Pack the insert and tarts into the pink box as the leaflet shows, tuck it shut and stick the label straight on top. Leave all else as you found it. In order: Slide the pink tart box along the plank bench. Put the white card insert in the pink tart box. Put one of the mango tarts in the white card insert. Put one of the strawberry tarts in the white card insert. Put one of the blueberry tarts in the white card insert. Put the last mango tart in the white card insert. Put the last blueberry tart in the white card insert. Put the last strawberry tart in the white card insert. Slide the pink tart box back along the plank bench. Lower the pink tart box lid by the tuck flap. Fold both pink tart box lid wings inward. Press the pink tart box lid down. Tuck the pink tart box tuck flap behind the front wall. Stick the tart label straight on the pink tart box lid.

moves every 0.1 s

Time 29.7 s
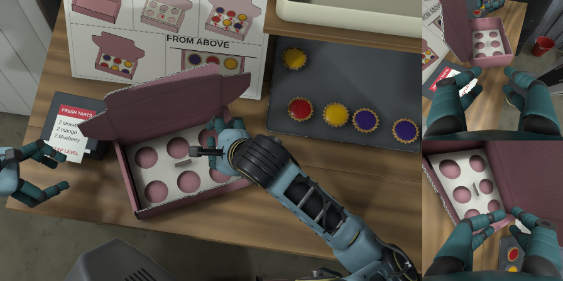C572 R501783341469586541511461591010t519512619i519538631m481539631r481495629e569771276 L423774325576564512515500401036t519526631i519474631m481474631r481526631e347727251

R552504515495520506500
R546506518495520506500
R541508520495520506500e509496489
R538508521495521506500
R535509521495521506500
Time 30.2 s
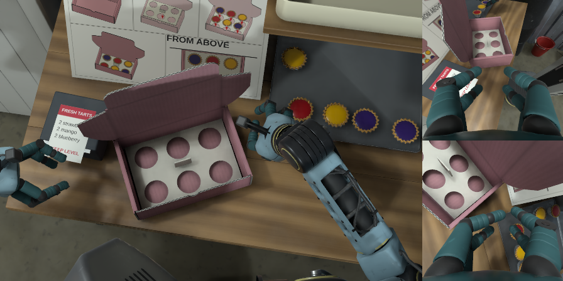C572 R521786350473586542542471586010t519512619i519538631m481539631r481495629e575768269 L423774325576564512515500401036t519526631i519474631m481474631r481526631e347727251

R533508523495521506500
R529509525495520506500
R525509528495520507500
R522509530495520507500
R519508532495520506500
